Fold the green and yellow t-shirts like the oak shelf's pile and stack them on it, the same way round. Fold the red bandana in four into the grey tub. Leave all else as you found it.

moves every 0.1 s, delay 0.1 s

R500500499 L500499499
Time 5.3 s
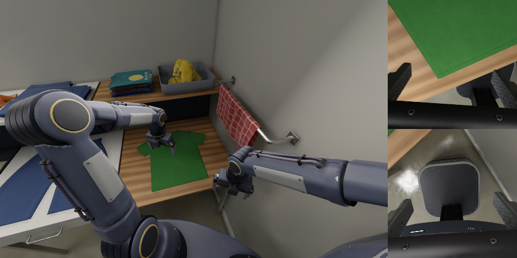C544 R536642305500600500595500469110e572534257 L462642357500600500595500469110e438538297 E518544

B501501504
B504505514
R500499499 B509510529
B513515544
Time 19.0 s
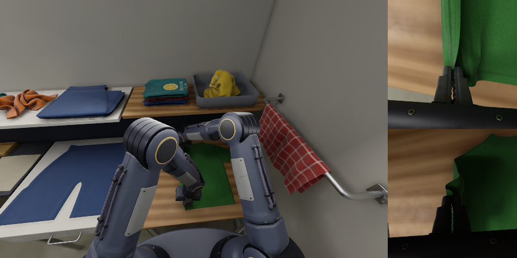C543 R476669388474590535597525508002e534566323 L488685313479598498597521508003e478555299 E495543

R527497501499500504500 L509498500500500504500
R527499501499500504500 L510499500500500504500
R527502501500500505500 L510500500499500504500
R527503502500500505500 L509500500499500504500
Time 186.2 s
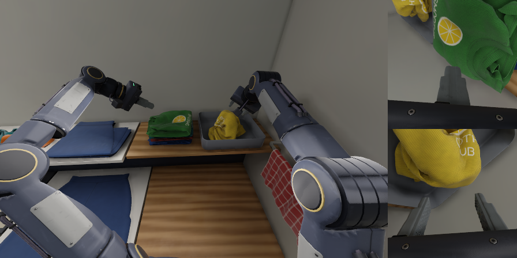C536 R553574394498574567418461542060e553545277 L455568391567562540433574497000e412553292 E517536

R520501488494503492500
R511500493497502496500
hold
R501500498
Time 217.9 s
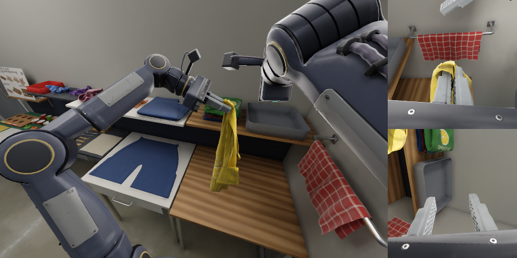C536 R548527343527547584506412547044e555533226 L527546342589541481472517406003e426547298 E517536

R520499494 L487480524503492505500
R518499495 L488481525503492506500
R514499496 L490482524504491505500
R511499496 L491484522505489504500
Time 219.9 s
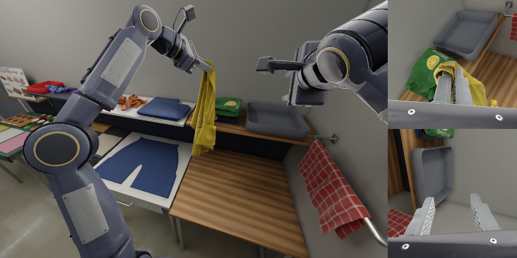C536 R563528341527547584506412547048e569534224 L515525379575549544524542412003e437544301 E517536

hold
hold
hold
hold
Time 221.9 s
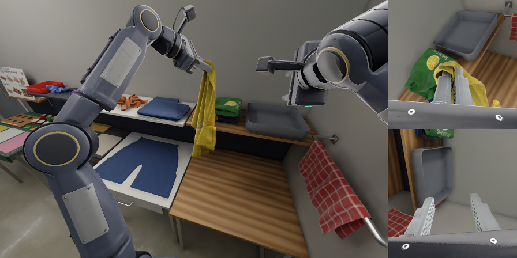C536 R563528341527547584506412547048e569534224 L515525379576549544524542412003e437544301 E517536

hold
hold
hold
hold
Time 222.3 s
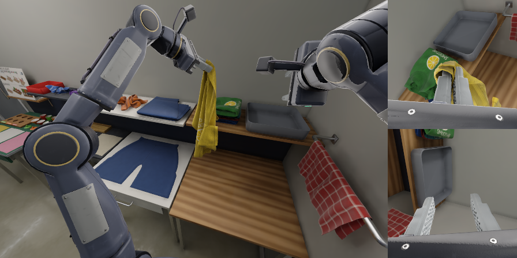C536 R563528341527547584506412547048e569534224 L515525379576549544524542412003e437544301 E517536

hold
hold
hold
hold
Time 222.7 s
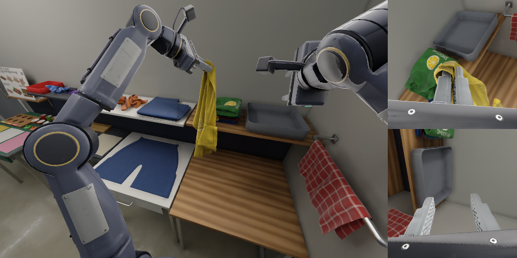C536 R563528341527547584506412547048e569534224 L515525379576549544524542412003e437544301 E517536

hold
hold
hold
hold
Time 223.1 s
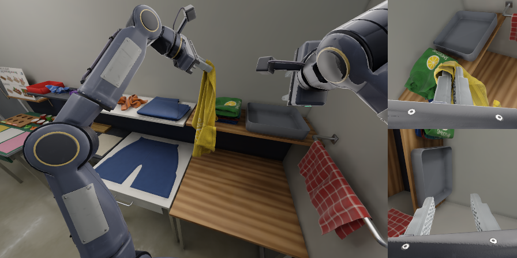C536 R563528341527547584506412547048e569534224 L515525379576549544524542412003e437544301 E517536

hold
hold
hold
hold
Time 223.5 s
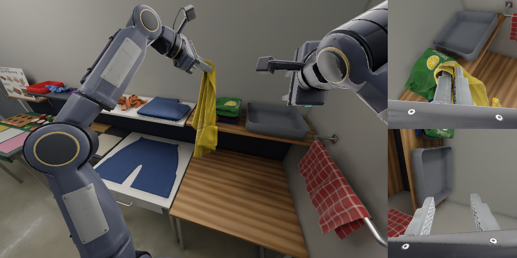C536 R563528341527547584506412547048e569534224 L515525379576549544524542412003e437544301 E517536

hold
hold
hold
hold
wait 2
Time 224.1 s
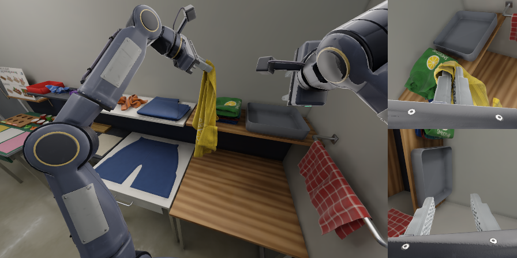C536 R563528341527547584506412547048e569534224 L515525379576549544524542412003e437544301 E517536

hold
hold
hold
hold
L499503496500505500500
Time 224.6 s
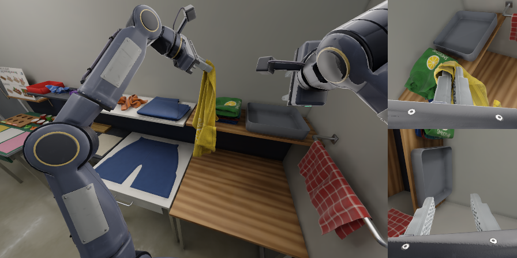C536 R563528341527547584506412547048e569534224 L515525379576549544524542412003e437544301 E517536

L498507492500510500500
L497509491500512500500
L497509491500513500500
L497509491500513500500
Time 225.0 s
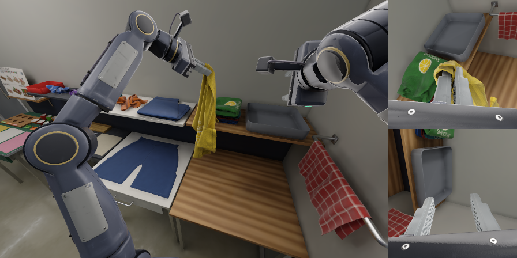C536 R563528341527547584506412547048e569534224 L514528377580549533512542410003e436545302 E517536

L497509491500513500500
L498509490501512500500
L498509490500513500500
L498509490500513500500
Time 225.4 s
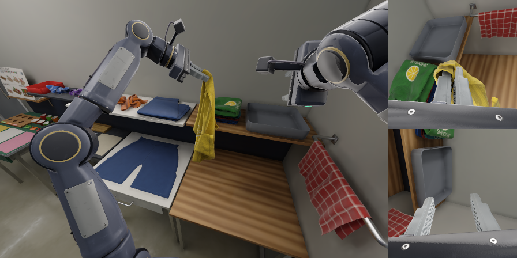C536 R563528341527547584506412547048e569534224 L513532373585549518496542409003e433548305 E517536

L497509491500513500500
L497509490500513500500
L498509490500513500500
L498510491500513500500
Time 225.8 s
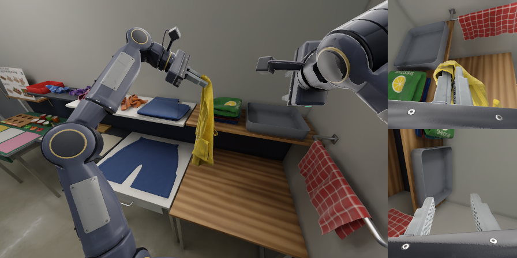C536 R563528341527547584506412547048e569534224 L511536370587549502479542412003e433551309 E517536

L498509491500512500500
L497509490500512500500
L497509490500513501500
L498509491500513501500
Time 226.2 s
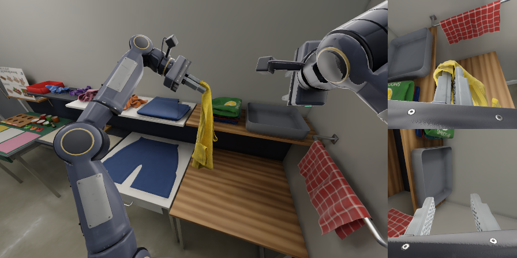C536 R563528341527547584506412547048e569534224 L511540367587549488465542416003e433554314 E517536

L498509491500513500500
L498509490500513500500
L497508490500512500500
L499505493
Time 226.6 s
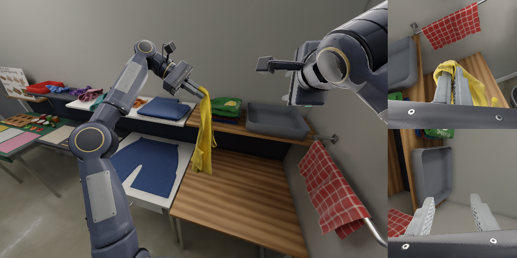C536 R562528341527547584506412547048e569534224 L509544363582549471448541425003e436558319 E517536

L500501496500503500500
hold
hold
hold
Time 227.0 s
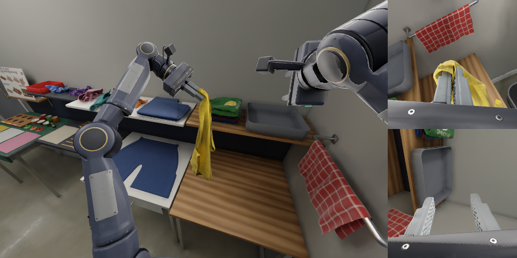C536 R562528340527547584506412547048e569534224 L509545363581549467445541427003e437559321 E517536

hold
hold
hold
hold
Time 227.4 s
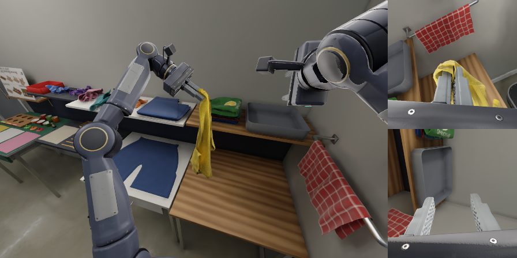C536 R563528341527547584506412547048e569534224 L509545363581549467445541427003e437559321 E517536

hold
hold
hold
hold
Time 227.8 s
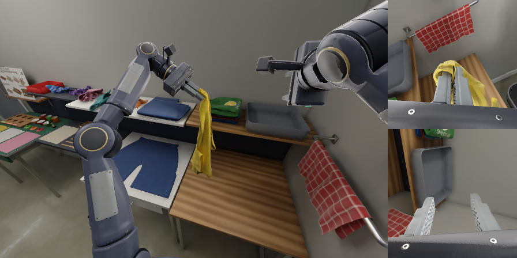C536 R562528341527547584506412547048e569534224 L509545363581549467445541427003e437559321 E517536

hold
hold
hold
hold
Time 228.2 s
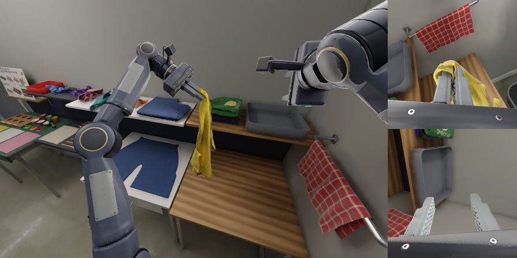C536 R562528341527547584506412547048e569534224 L509545363581549467445541427003e437559321 E517536

hold
hold
hold
hold
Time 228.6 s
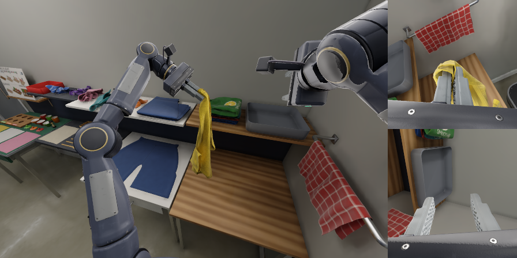C536 R563528341527547584506412547048e569534224 L509545363581549467445541427003e437559321 E517536

hold
hold
hold
hold
hold
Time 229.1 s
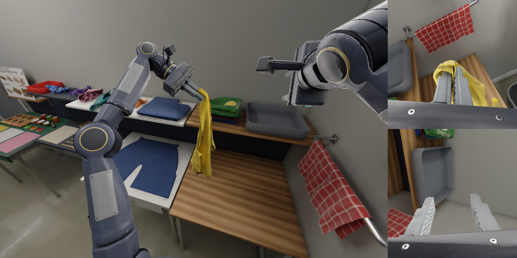C536 R563528341527547584506412547048e569534224 L509545363581549467445541427003e437559321 E517536

hold
hold
hold
hold
hold
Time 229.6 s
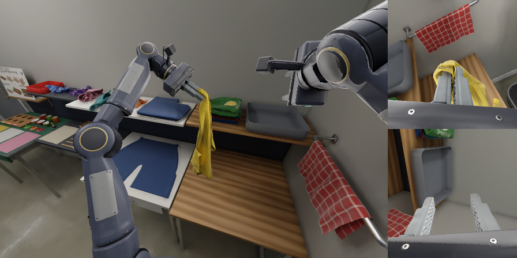C536 R563528341527547584506412547048e569534224 L509545363581549467445541427003e437559321 E517536

hold
hold
hold
hold
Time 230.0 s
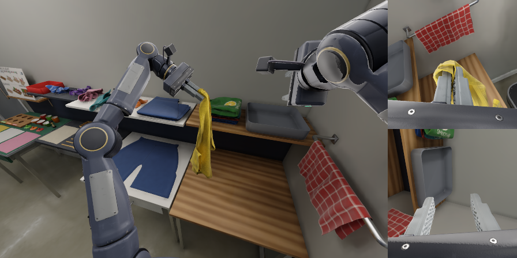C536 R562528341527547584506412547048e569534224 L509545363581549467445541427003e437559321 E517536

hold
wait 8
R499500498
R498503499499499501500
R495508500498498502500e496499499
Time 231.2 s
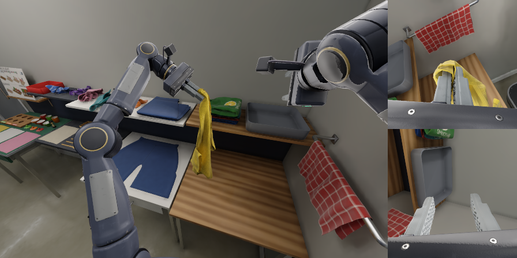C536 R562528340527547584506412547048e569534224 L509545363581549467445541427003e437559321 E517536

R492516500496497504500e494499499 Le499503503
R486523500494495505500e494499500
R483531501492494507500e495500501
R481536501491494509500e494499502
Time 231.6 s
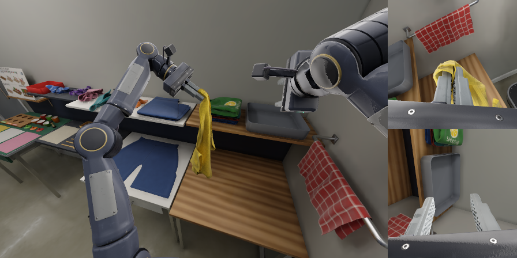C536 R559534341521553582508415552048e567534223 L509546363581549467445541427003e437560322 E517536

R478540499490494511500e493499501
R474544497489493513500e492499501
R472546495489493516500e491499502
R473544494489494518500e491499502
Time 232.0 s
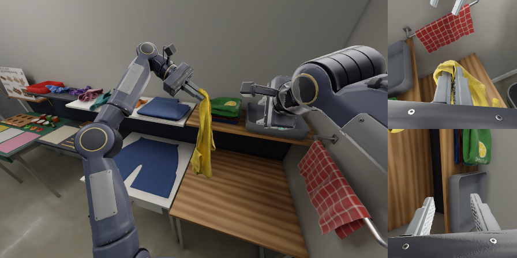C536 R549551342504566575514425565048e564533224 L509545363581549467445541427003e437560322 E517536

R473542492489496520500e491499503
R473540492490498522500e490499503
R475537492491499523500e490499504
R477532494492501524500e489499504
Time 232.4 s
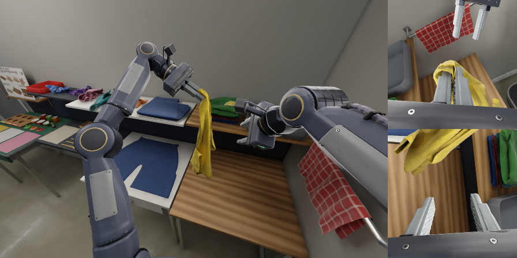C536 R539567340484574565527440575048e560533225 L509545363581549467445541427003e437560322 E517536

R481527495493504524500e490499505
R486522497494506523500e490500504
R491518499495508522500e491500505
R495515502496510522500e491500505
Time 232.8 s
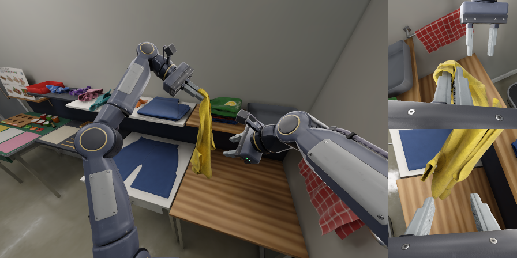C536 R530581338459570558549463579048e556533226 L509545363581549467445541427003e437560321 E517536

R500512503497512520500e491499504
R503510504498512518500e492500503
R506509504499512516500e492500504
R508508504499511513500e493500504
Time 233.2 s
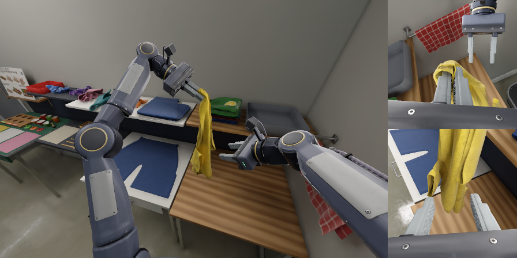C536 R529587340450561562567481572048e552533228 L509545363581549467445541427003e437560321 E517536

R509505503500510511500e495500503
R509504502500508509500e496500502
R507504501500507507500e496500502
R505502501500505504500
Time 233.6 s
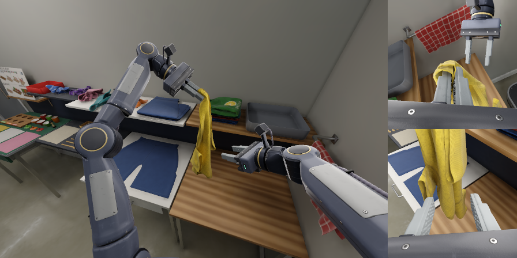C536 R532590342450552569580497560048e550533229 L509545363581549467445541427003e437560322 E517536

R503501500
hold
R501499498
hold
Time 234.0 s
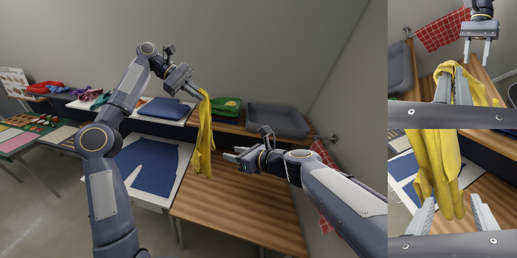C536 R534591343451550572583500556048e549533229 L509545363581549467445541427003e437560322 E517536

R500499498
R495500500500501500500
R486501504500503500500
R480502508500504500497
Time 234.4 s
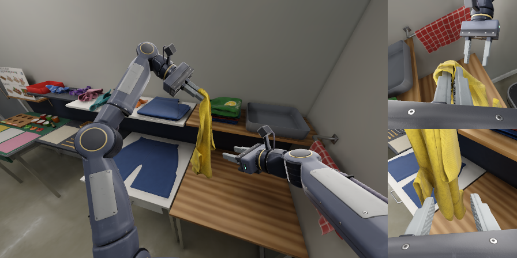C536 R533591343451550572583500556048e549533229 L509545363581549467445541427003e437560322 E517536

R478503511501504501500
R482504512501504501500e481503511
R486504512501504501500
R488505512501504500500
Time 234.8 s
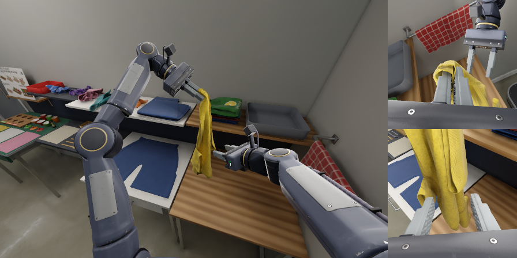C536 R526592347455549574585500552048e542533232 L509545363581549467445541427003e437560322 E517536

R491505512501505500496
R495506513501505500495
R498507515501504501500
R500509517501503501500
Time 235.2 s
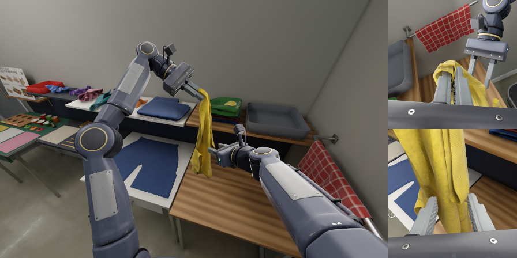C536 R521595353460549578589500546040e535535237 L509545363581549467445541427003e437560321 E517536

R502509518501503501500
R503508518e486507522
R503507518501501500500e487507523
R503506514
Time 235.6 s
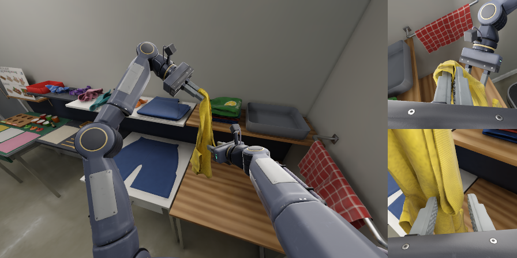C536 R521599361463547580591500542040e531537245 L509545363581549467445541427003e437560321 E517536

hold
hold
hold
hold
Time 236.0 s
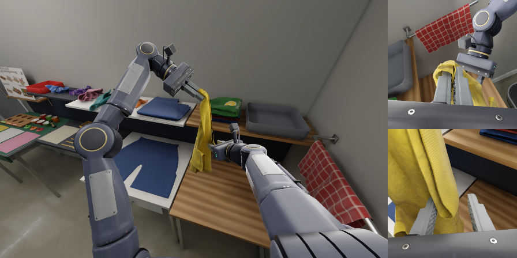C536 R522601365463547580591500542040e529538249 L509545362581549467445541427003e437560321 E517536

hold
R501499499
hold
R501499499
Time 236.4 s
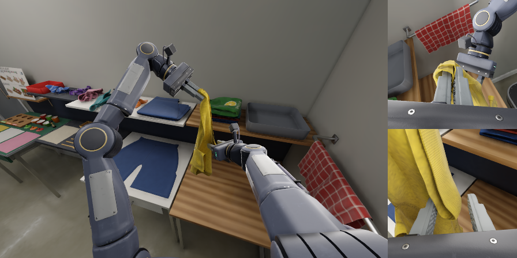C536 R522601365463547580591500542040e529538249 L509545362581549467445541427003e437560321 E517536

hold
hold
hold
hold
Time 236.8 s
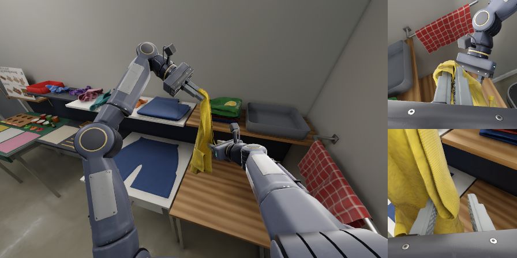C536 R522601366463547580591500542040e529538249 L509545362581549467445541427003e437560321 E517536

hold
hold
hold
R502499499500500500491
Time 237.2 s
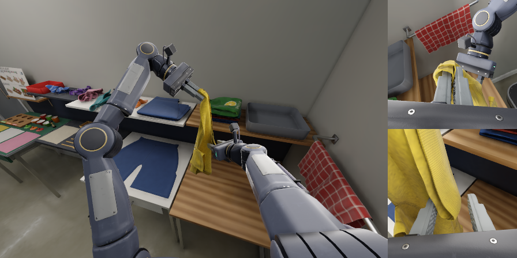C536 R522601366463547580591500542040e529538249 L509545362581549467445541427003e437560321 E517536

R502499499500500500483
R502499499
R502499498500500500475
R502499498
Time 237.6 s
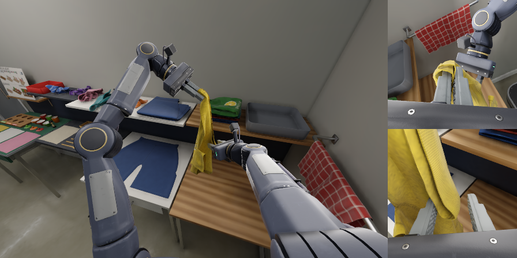C536 R522601366463547580591500542038e529538250 L509545362581549467445541427003e437560321 E517536

R503499499500500500485
hold
R502499499500500500495
R502499498
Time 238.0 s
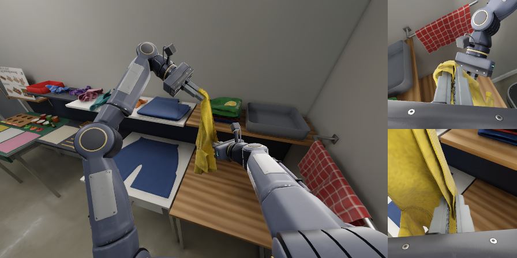C536 R523601366463547580591500542008e529538250 L509545362581549467445541427003e437560321 E517536

hold
hold
R501499499
hold
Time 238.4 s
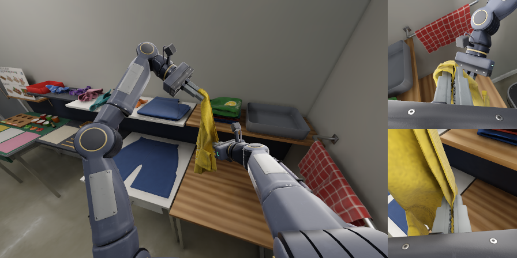C536 R524600366463547580591500542003e530538250 L509545362581549467445541427003e437560321 E517536

hold
hold
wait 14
R509496494499497496500 L501505497502496504500
R517492489497495491500 L502512496503493507500
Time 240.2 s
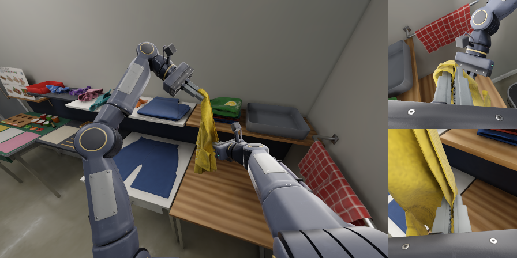C536 R524600366463548580591500542003e530538250 L509546362581550468445541427003e437560321 E517536

R522490485495493489500 L502515495504491509500
R522491485495493488500 L501515496504491509500
R522491486495493488500 L501514496504491510500
R521491487495494488500e497501496 L501515496504491510500
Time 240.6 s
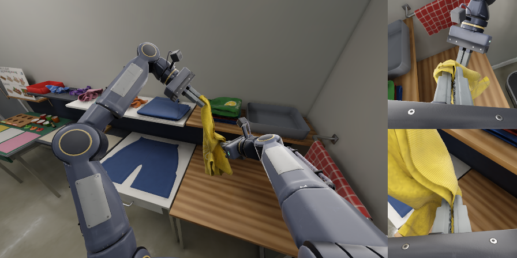C536 R532597361464558573585488551003e533536247 L509552362577561480450539423003e432555314 E517536

R522490487496494488500e497501498 L502514495504491509500
R522491486496493488500e498500499 L501514496504491509500
R521490486495493489500 L501514496504491509500
R521491486495493489500 L501514496504491510500
